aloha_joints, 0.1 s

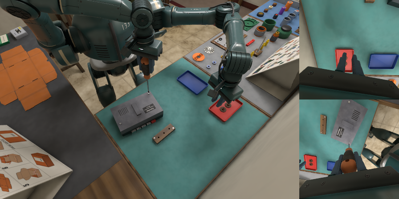R joints 148 -1 -113 94 -31 74 120, 323 67 221, 1 -1 -100, -74 -67 0, 31. L joints 105 49 -98 86 -80 94 -48, 512 285 111, 0 0 -100, -100 -9 0, 18. Torso joints 263. Base. Camera 756 -77 676, -53 18 -83, 39 92 -5
[1.835, 0.852, -1.707, 1.505, -1.401, 1.648, -0.833, 0.16, 2.579, -0.010, -1.979, 1.642, -0.543, 1.292, 2.098, 0.29, 0.263, 0.000, 0.000, 0.000]

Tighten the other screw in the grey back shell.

[1.834, 0.852, -1.707, 1.505, -1.401, 1.648, -0.833, 0.16, 2.479, 0.038, -1.873, 1.655, -0.671, 1.348, 1.692, 0.00, 0.264, 0.000, 0.000, 0.000]
